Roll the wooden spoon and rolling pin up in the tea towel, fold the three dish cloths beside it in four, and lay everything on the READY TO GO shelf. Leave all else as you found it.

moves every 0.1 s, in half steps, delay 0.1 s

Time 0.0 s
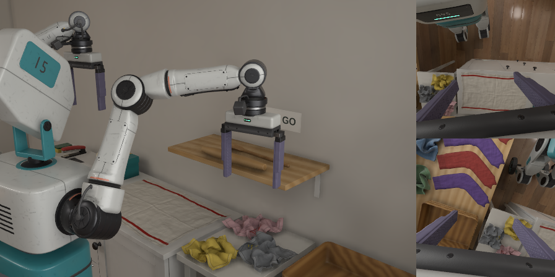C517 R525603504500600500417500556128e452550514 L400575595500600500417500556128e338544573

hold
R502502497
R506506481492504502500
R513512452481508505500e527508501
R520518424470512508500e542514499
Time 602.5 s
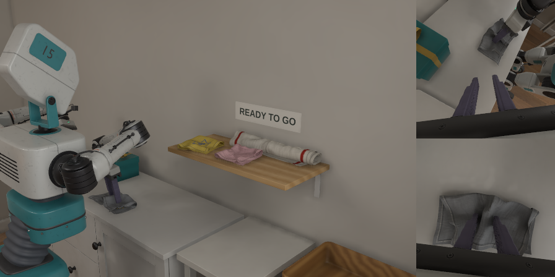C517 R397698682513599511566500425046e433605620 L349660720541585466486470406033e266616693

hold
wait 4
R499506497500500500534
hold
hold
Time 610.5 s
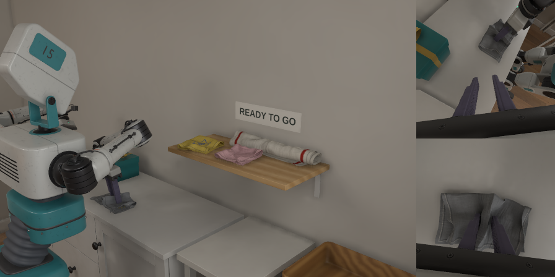C517 R398698680513598512566500425027e435604619 L349660720541585466486470406033e266616693

R498508499500500500497
hold
R498508499500500500497
hold
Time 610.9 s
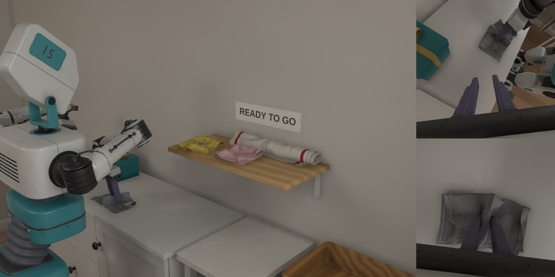C517 R398698681513598512566500425021e435604620 L349660720541585466486470406033e266616693

R501508498500500500497
hold
R501508498499500502497
hold
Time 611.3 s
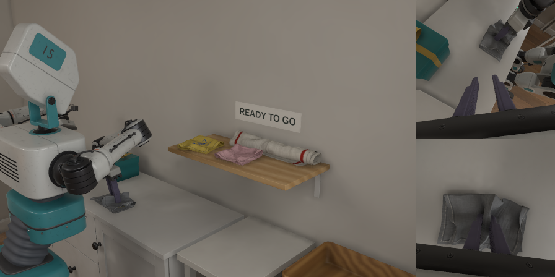C517 R398698681513598512566500425016e435604619 L349660720541585466486470406033e266616693

R498508499500500500497
R498510499
hold
hold
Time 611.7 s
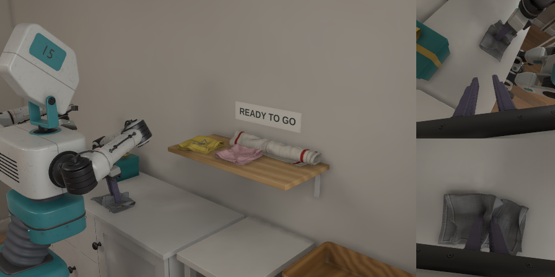C517 R398698680513598512566501425013e435604619 L349660720541585466486470406033e266616693

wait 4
R498508499500500500493
R498508499500500500493
R500508500499500502493
hold
R501508498500500500494
R499508497500500500494
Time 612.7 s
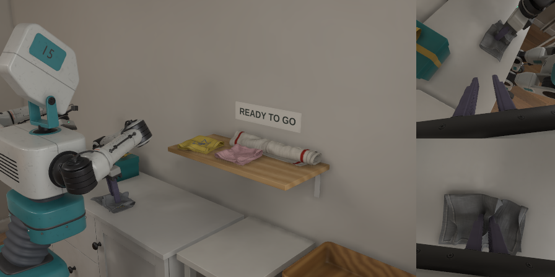C517 R398698681513598512566501425011e435604619 L349660720541585466486470406033e266616693

R498508499500500500495
hold
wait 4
R500498500
R501496498
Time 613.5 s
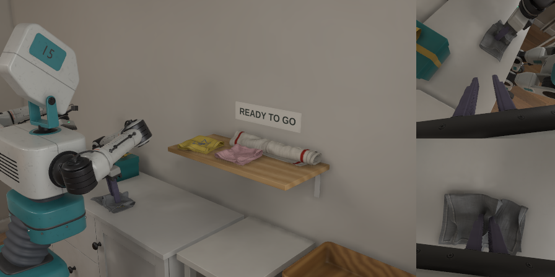C517 R398698680513598512566501425011e435604619 L349660720541585466486470406033e266616693

R501488498
R501478498498498499500
R501472498
R500474500497500501500
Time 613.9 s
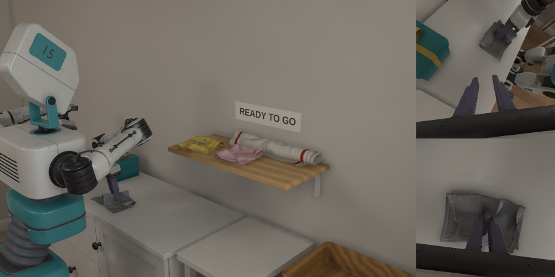C517 R398694680513598512567500425011e436603619 L349660720541585466486470406033e266616693

R501480498
R503486499
R500492500
hold
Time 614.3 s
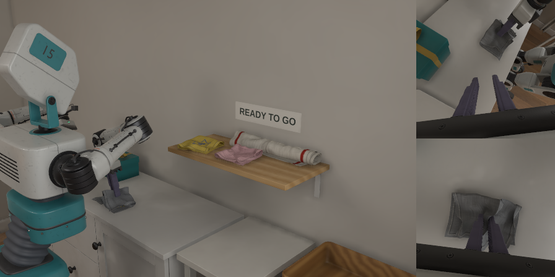C517 R399690680513599511566499425011e436600618 L349660720541585466486470406033e266616693

hold
hold
R502494501
R504486500502498501500
R508476502503498499500
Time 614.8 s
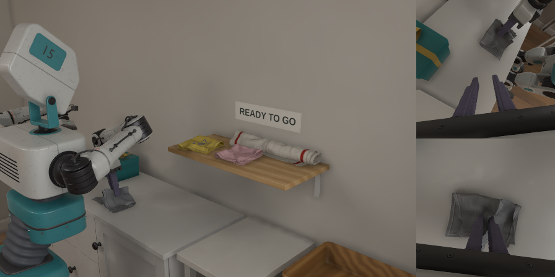C517 R398690680513599511566499425011e436600618 L349660720541585466486470406033e266616693

R509468500501498498500
R511462501501498498500
R512458502
R515456502503498499500
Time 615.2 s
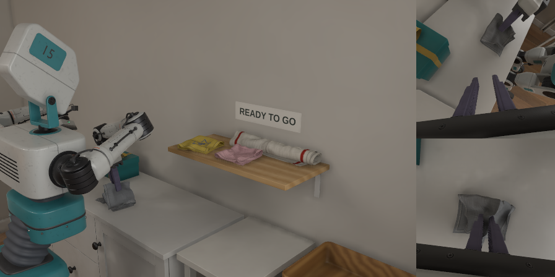C517 R400683680514598512568500426011e438596616 L349660720541585466486470406033e266616693

R515456502
R514456503503498499500
R516456504503496499500
R517456503503498499500
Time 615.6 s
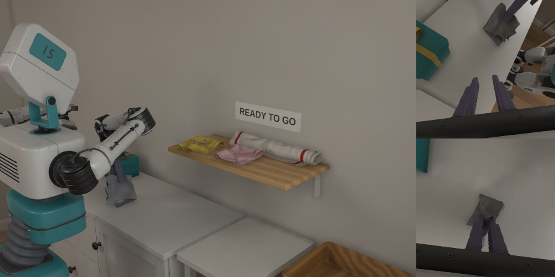C517 R404673681514598515569501427011e440591613 L349660720541585466486470406033e266616693

R517456503503498499500
R517456503504498498500
R517456503
R515462502503498499500
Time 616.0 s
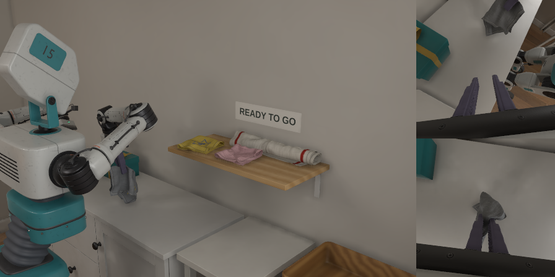C517 R407664681514597517570502429011e442587610 L349660720541585466486470406033e266616693

R514468503
R511476501503498499500
R506484501
R503492502
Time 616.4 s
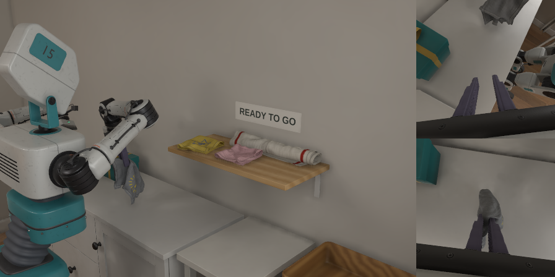C517 R410656682515597519571503430011e443584608 L349660720541585466486470406033e266616693

R502496501
hold
hold
hold
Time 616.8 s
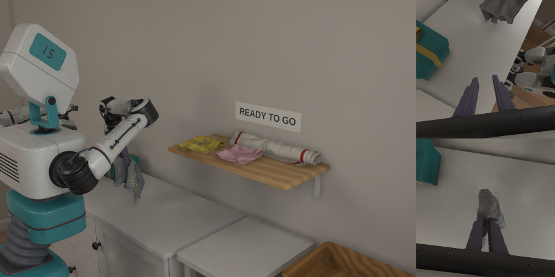C517 R411655682515597519571503430011e443583607 L349660720541585466486470406033e266616693

hold
hold
hold
hold
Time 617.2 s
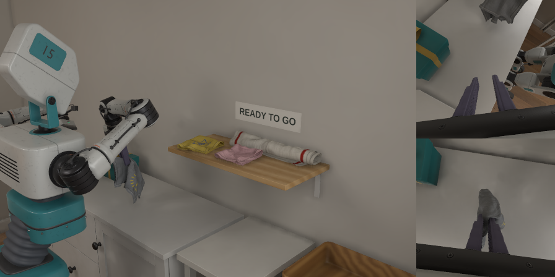C517 R411655682515597519571503430011e443583607 L349660720541585466486470406033e266616693

hold
hold
hold
hold
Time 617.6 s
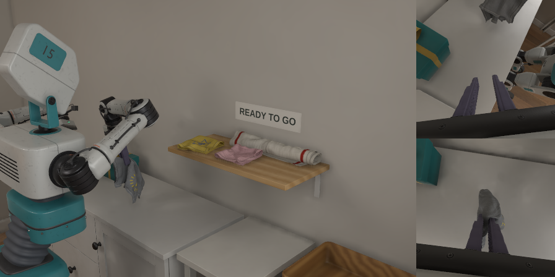C517 R411655682515597519571503430011e443583607 L349660720541585466486470406033e266616693

hold
hold
hold
hold
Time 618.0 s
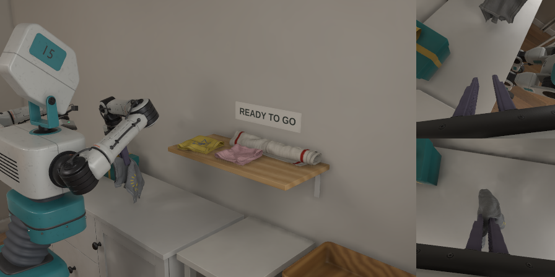C517 R411655682515597519571503430011e443583607 L349660720541585466486470406033e266616693

R498506496 L502500501
R494514490499500502500 L504500500
R489522482496500502500 L509500500503500499500
R485530478494500503500 L513500501
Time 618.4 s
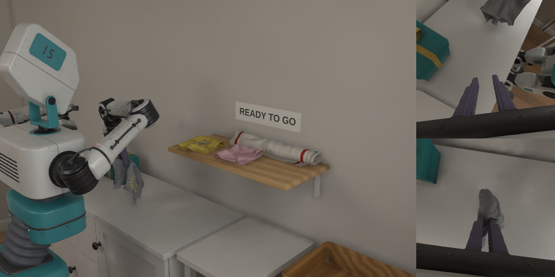C517 R410657680514597519571503430011e444584607 L349660720541585467486470406033e266616693

R481536473494500503500 L519500499503498499500
R479540468494502503500 L524502498
R479540468494502503500 L528502495503498499500
R478542467494500503500 L530502496503498499500
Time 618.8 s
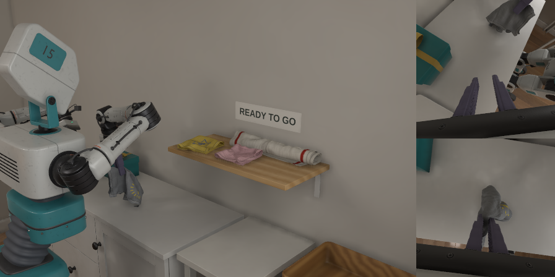C517 R406665674512598514570502429011e445586608 L354660719542585469486472405033e267616694

R476542466493500505500 L532502496503498499500
R476540466494500506500 L536502493504498500500
R476540466494500506500 L540504491506498501500
R476540466494500506500 L544506488506498501500
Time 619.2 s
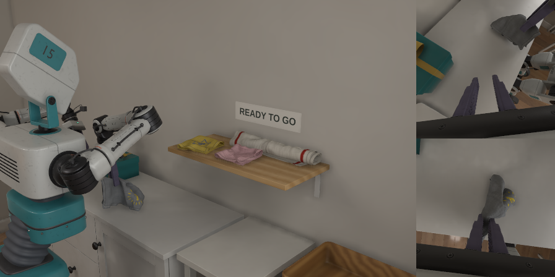C517 R400674667509599510570501429011e446590608 L361661718542586472488475404033e270616697

R476540466495500504500 L547508486505498499500
R478538467495500504500 L548510484505498499500
R479534468494500506500 L548510484507496500500
R480532470494500506500 L548510484507496500500
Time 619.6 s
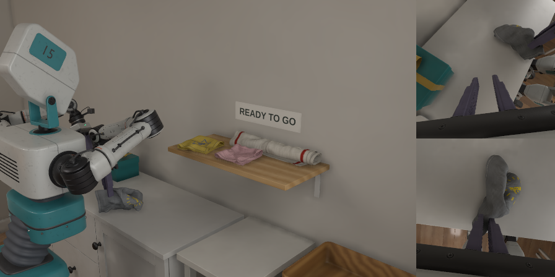C517 R395683659505600506570501429011e447593609 L372663715543587476490479403033e275616700

R481532473495500504500 L550510485507498500500
R483530474495498504500 L550512485507498500500
R485526478495498504500 L545512486507496500500
R489520480495500504500 L540510486505498499500
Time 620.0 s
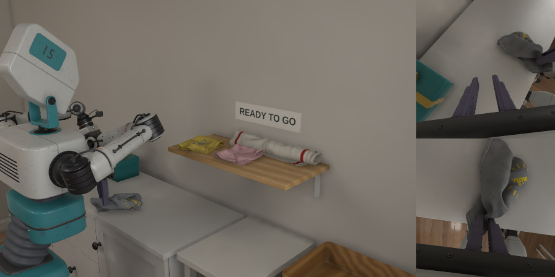C517 R391690654502600502571500429011e447597610 L382665711543588482492484402033e281617703

R490514485 L529506489504498498500
R493510492499500502500 L520504493503498499500
R498506496499500502500 L509502496
hold
